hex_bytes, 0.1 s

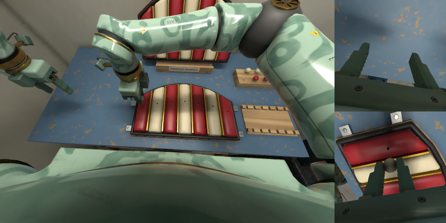R -101 359 220, 0 100 0, 5 0 100, 21. L -403 346 241, 0 100 0, 100 0 -6, 68. Base. Head 3 66. Camera 471, 0 91 41, 100 0 0

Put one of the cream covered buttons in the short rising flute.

8147F683C800800800FFF800800800800800800627800800800800800
